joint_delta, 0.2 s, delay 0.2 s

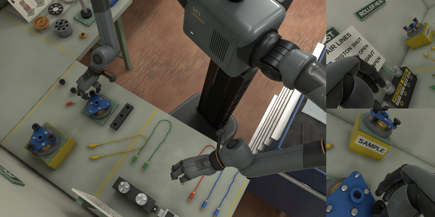R joints 71 77 -119 116 9 -43 117, 518 -275 948, 0 0 -100, 99 -17 0, 35, tips 16 21 124, 26 73 125, 6 72 124, -13 40 66. L joints -22 105 -21 127 -55 -17 134, 448 261 1070, 37 -9 -93, -84 39 -37, 36, tips 17 -21 124, 26 -73 125, 6 -73 125, -13 -40 67. Torso joints 816. Camera 597 357 2023, -24 -32 -92, -78 62 -1

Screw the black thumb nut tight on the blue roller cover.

R457539547346292968266501t499500500i500500500m500500500r500500500 L502498498499502501497499t500500500i500500500m500500500r500500500
